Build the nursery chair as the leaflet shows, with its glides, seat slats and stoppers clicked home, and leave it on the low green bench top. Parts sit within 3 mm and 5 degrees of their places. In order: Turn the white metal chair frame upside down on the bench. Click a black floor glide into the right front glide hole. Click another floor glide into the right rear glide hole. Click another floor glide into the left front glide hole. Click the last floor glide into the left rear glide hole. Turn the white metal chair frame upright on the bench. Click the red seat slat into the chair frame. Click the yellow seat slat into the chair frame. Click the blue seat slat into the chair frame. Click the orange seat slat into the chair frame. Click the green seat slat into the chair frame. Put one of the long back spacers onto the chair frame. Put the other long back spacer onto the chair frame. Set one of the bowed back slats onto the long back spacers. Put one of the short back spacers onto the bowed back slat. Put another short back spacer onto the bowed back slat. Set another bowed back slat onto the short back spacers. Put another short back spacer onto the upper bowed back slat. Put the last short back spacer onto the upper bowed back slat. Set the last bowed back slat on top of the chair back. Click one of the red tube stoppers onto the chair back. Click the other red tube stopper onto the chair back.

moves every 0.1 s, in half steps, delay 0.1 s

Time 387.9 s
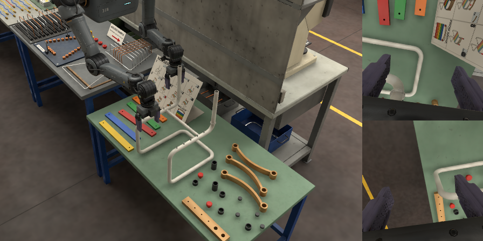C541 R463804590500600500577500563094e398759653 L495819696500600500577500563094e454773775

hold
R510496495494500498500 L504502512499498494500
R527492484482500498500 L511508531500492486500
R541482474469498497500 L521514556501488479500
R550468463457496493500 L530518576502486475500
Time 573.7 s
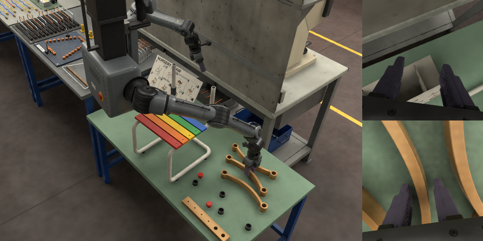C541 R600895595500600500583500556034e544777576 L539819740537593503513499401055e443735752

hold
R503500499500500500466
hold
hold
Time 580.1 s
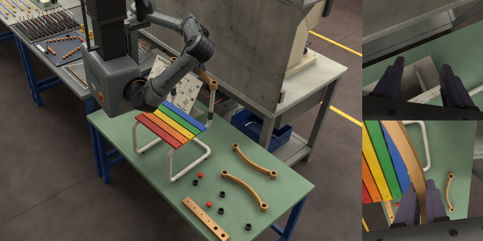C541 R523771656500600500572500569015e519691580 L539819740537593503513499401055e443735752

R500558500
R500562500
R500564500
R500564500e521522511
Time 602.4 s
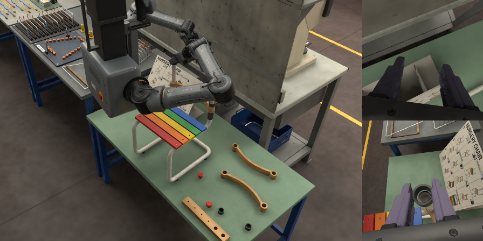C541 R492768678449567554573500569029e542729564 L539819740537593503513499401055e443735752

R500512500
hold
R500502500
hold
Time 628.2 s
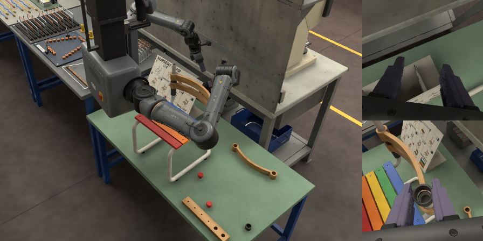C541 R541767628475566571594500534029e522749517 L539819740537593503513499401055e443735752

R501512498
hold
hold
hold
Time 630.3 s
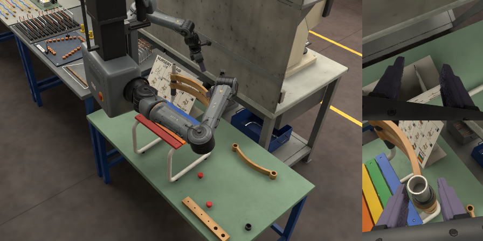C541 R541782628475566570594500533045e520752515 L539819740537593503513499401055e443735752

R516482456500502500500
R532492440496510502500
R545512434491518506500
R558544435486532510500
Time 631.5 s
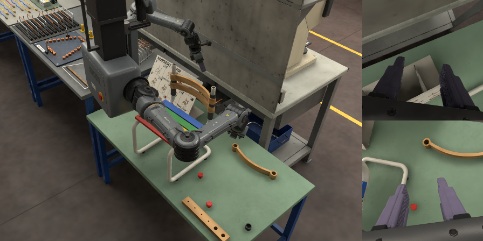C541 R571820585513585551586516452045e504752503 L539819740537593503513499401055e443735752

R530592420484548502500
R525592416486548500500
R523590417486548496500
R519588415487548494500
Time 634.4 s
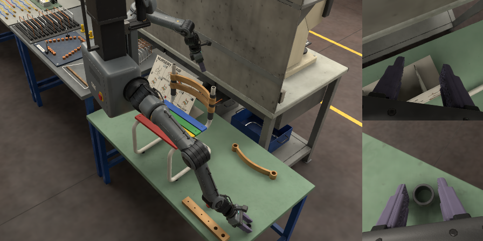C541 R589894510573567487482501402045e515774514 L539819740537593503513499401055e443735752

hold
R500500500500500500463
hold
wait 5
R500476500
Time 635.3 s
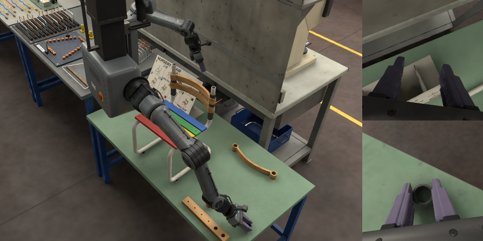C541 R589894510573567487482501402030e515774514 L539819740537593503513499401055e443735752

R503454507502498501500
R513450535507488504500
R524458570513478509500
R528470601519470512500
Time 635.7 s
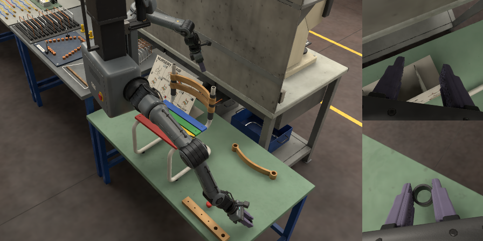C541 R590885515572569493488504401030e512766509 L539820740537593503513499401055e443735752

R529478618521464511500
R524478622521464511500
R518476621520464510500
R512470622519464507500
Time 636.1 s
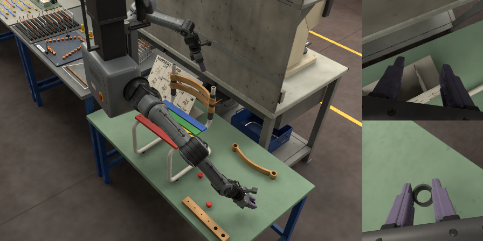C541 R596880541564574522512519403030e514765510 L539819740537593503513499401055e443735752

R508468621519466507500
R503464621517466506500
R500460619516466505500e521498516
R497454615514466504500e521496519
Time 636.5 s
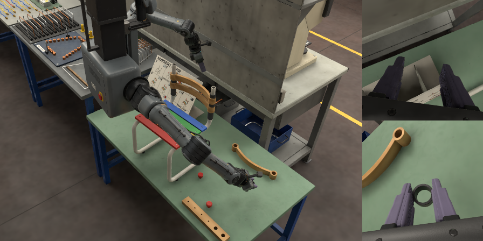C541 R597872567551572547536532412030e517765513 L539819740537593503513499401055e443735752

R495450615514466504500
R486452610512468503500
R485446609513468501500
R480442606512466500500
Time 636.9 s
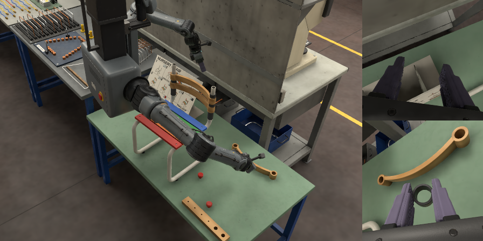C541 R595862592535567565555541428030e522765517 L539819740537593503513499401055e443735752

R475438605510466499500
R472436603510466499500
R469436599510466499500
R465432594511464498500e527490529
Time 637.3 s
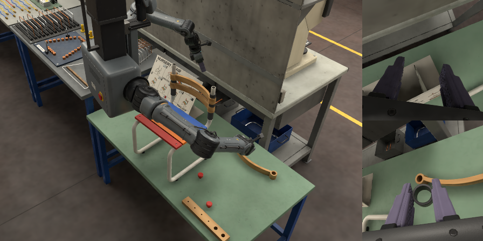C541 R590848616516562577572546448030e526764522 L539819740537593503513499401055e443735752

R460430591509464497500e524482530
R455426588509466494500
R452426586509464494500
R448428581508464495500
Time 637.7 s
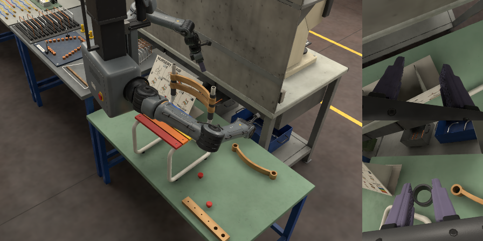C541 R580832636497556583584546472030e532761529 L539819740537593503513499401055e443735752

R444424576507464493500
R440424571506462490500
R435424568506462490500
R431424563506460490500e526468541
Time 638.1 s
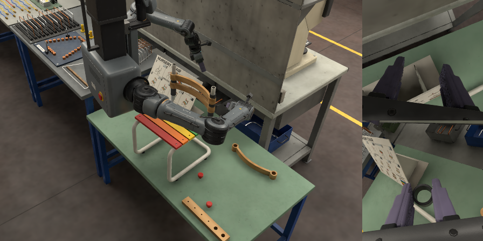C541 R568815652477552582591541500030e537757537 L539819740537593503513499401055e443735752

R427424558506460487500
R423424553506460487500
R420426546506458487500
R416426541505458484500
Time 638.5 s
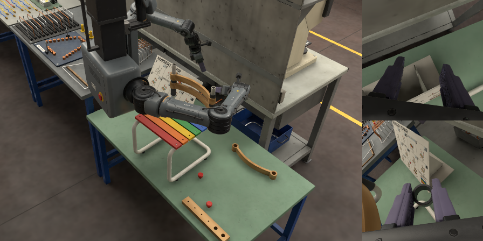C541 R551798665457552574590531530030e541749546 L539819740537593503513499401055e443735752

R412426536506456483500
R410430530506456483500
R408434524505454482500
R403434518506452480500
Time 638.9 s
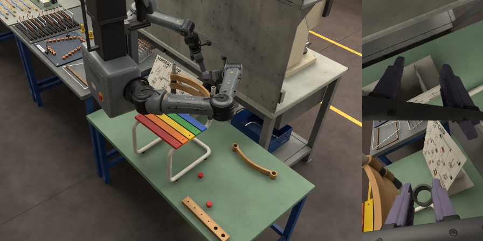C541 R534784671444555562580519556030e543742554 L539819740537593503513499401055e443735752

R401438513506450480500e496434554
R404444505506450480500
R412452500506454483500
R433464497503464488500
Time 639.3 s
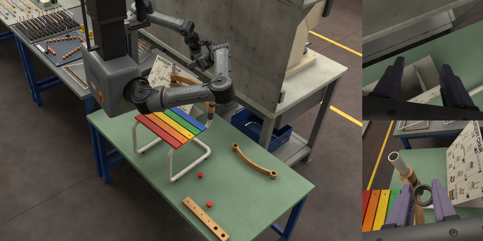C541 R510769674433563538552504585030e542725569 L539819740537593503513499401055e443735752

R454476497501474491500
R478488498
R493496500501496498500
hold
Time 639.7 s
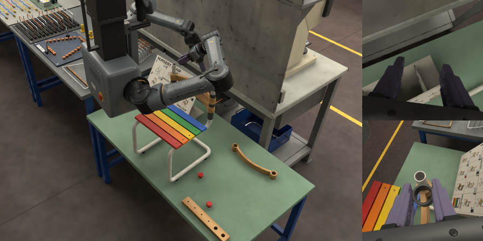C541 R502765674431567528538500592030e540721573 L539819740537593503513499401055e443735752

R502500501
R499502502
R480504506
R461506513
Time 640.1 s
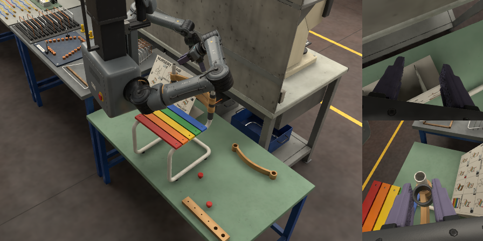C541 R501765674431567528538500593030e540721573 L539819740537593503513499401055e443735752

R455508514
R459510512
R474510507
R492512502
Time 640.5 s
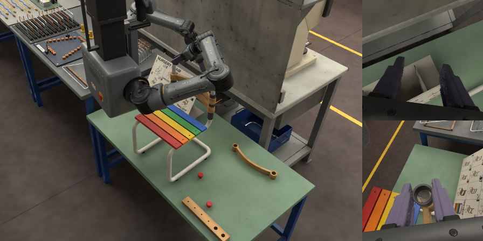C541 R492767677431567528538500593030e541723576 L539819740537593503513499401055e443735752

R500512500
R502512501
hold
R500502500
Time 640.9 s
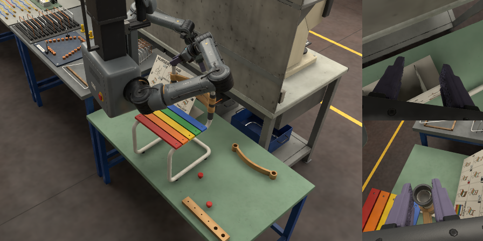C541 R491770677431567528538500593030e542724576 L539819740537593503513499401055e443735752

hold
hold
R500520500
R500540500
R500548500
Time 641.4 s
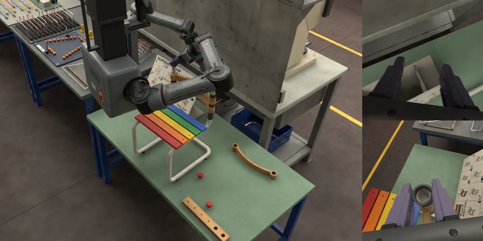C541 R491773677431567528538500593030e542726577 L539819740537593503513499401055e443735752

R502546501
R502538501
R500524500
R502510501
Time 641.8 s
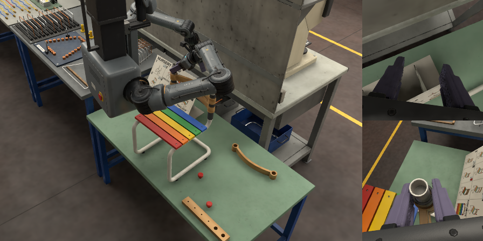C541 R491782677431567528538500593030e543729577 L539819740537593503513499401055e443735752

hold
hold
R500502500500500500516
hold
hold
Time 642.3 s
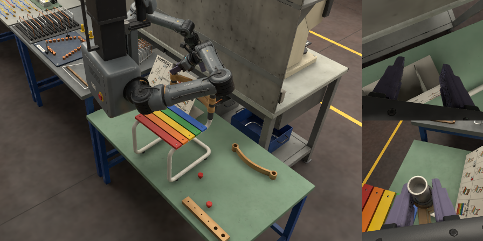C541 R492782677431567528538500593030e543730578 L539819740537593503513499401055e443735752

hold
R500502500
hold
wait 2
R522490492
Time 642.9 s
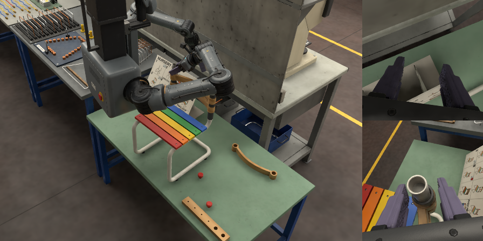C541 R492783677431567528538500593046e543730578 L539819740537593503513499401055e443735752

R544478483499502497488
R562468473499508494500
R574462467500518493500
R585458460496534488500
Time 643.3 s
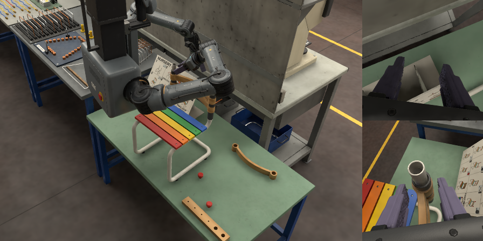C541 R502777673434569531542499591034e542726569 L539819740537593503513499401055e443735752

R593458455495548482500e474472414
R593464460492556483500
R589476465488558490500
R586488470487558494500
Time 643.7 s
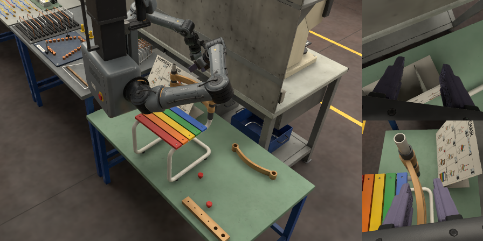C541 R522769663457577548572497569034e537722552 L539819740537593503513499401055e443735752

R581500474485558497500
R575510477484560502500
R571520479484560506500
R567528481483558508500
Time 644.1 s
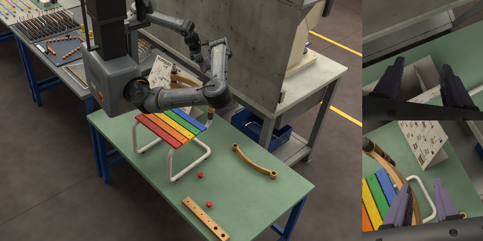C541 R540769658480582553595503530034e535723547 L539819740537593503513499401055e443735752

R564536482483556508500e501498506
R561542482484556511500e503500509
R559548483485558512500e507506514
R556556484485558512500e510508518
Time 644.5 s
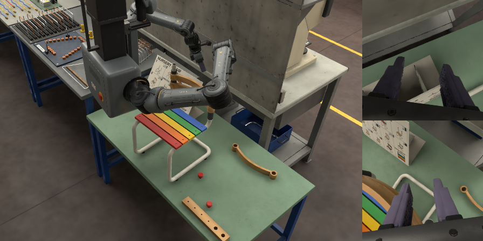C541 R554778653495588547598513486034e536723549 L539819740537593503513499401055e443735752

R551560483484558514500
R550564482485558512500
R550570482485556512500
R549576479485556512500
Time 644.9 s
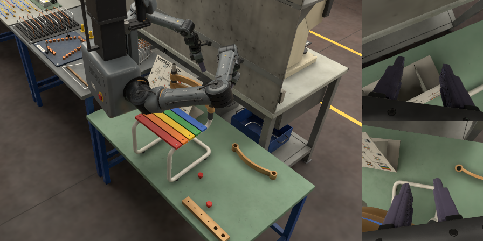C541 R566792650505593537581518444034e539727555 L539819740537593503513499401055e443735752

R546580477486558510500
R544584476486558507500
R543588473484558506500
R543592470485558505500e515528540
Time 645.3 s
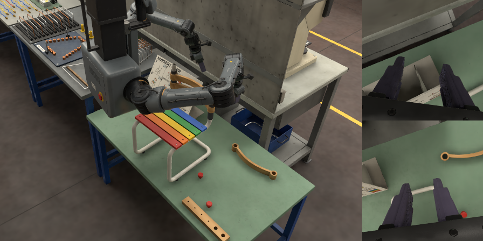C541 R576810644511597522547515413034e543733562 L539819740537593503513499401055e443735752

R543594466486558503500e513532539
R543600463486560500500e513542542
R542604460485560497500e512548544
R540604459487556494500
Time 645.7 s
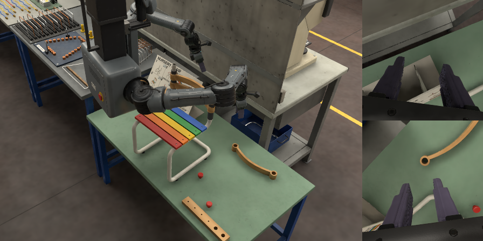C541 R586832637515599505503505400034e546742571 L539819740537593503513499401055e443735752

R540604457487554491500
R538604453488554490500
R538604453488552485500
R537604450489548484500
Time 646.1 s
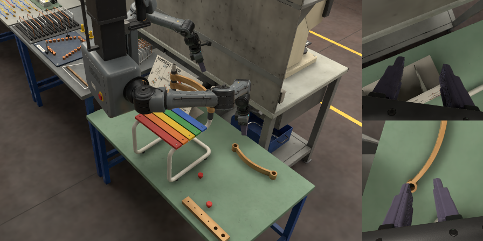C541 R594855627520597488461496408034e547756581 L539819740537593503513499401055e443735752

R536602447490546482500
R534596448491542480500
R530588453493536481500
R522570466495526485500
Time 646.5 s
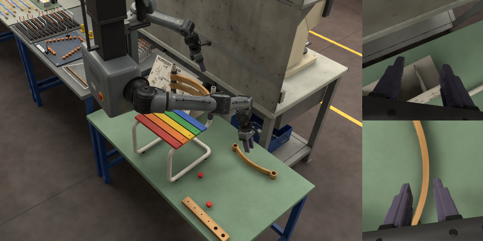C541 R602877615526593473432497427034e544773590 L539819740537593503513499401055e443735752

R512550481498514492500
R506526494500506496500
hold
hold
